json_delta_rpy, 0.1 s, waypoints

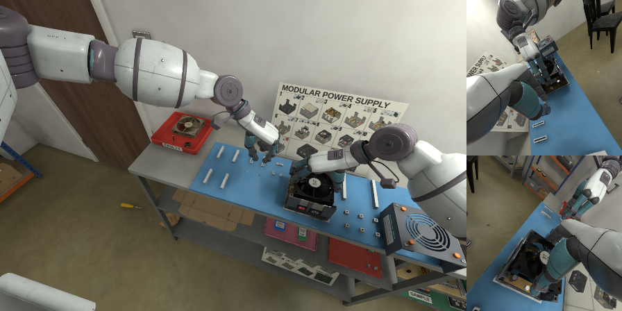R 571 -149 959, 8 -1 -100, 8 100 -1, 119, tips 21 -12 152, 30 129 154, 6 126 154. L 595 41 1007, 0 -4 -100, 0 100 -4, 2, tips 22 -42 153, 24 -75 155, 9 -54 93. Base. Head 14 48. Camera 140 19 1517, 64 17 -75, 25 -97 0

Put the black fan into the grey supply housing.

{"right": {"position": {"x": -1.2, "y": -1.4, "z": -6.2}, "rotation": {"roll": 3.8, "pitch": -2.8, "yaw": -0.1}, "grip": 0.87, "thumb": {"thumb_x": 0.5, "thumb_y": 18.1, "thumb_z": 4.2}, "index": {"index_x": -0.5, "index_y": -11.0, "index_z": 2.9}, "middle": {"middle_x": 0.7, "middle_y": -7.7, "middle_z": 0.3}}, "left": {"position": {"x": -0.2, "y": -0.3, "z": -0.5}, "grip": 0.01, "thumb": {"thumb_x": 0.0, "thumb_y": 0.2, "thumb_z": 0.0}, "index": {"index_x": -0.1, "index_y": -0.1, "index_z": 0.0}, "middle": {"middle_x": 0.0, "middle_y": 0.0, "middle_z": 0.1}}, "base": {"forward": -0.1, "left": -0.1, "turn_left": 0.0}}
